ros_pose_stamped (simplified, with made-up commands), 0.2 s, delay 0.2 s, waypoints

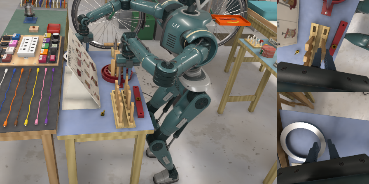R 564 -340 45, 0 0 -100, -95 -32 0, 28. L 368 151 154, 0 0 -100, -100 0 0, 11. Base. Camera 599 1235 872, -22 -78 -59, -98 20 9
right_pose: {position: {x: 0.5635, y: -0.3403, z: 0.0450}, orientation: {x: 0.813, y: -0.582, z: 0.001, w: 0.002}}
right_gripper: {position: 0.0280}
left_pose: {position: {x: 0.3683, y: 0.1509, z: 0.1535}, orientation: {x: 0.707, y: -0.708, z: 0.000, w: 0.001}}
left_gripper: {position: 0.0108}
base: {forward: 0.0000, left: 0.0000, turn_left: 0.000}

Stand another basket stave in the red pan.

right_pose: {position: {x: 0.5638, y: -0.3402, z: 0.0451}, orientation: {x: 0.813, y: -0.582, z: 0.001, w: 0.002}}
left_pose: {position: {x: 0.3890, y: 0.0788, z: 0.2186}, orientation: {x: 0.761, y: -0.649, z: 0.001, w: 0.001}}
left_gripper: {position: 0.0000}
base: {forward: -0.0001, left: -0.0001, turn_left: 0.000}
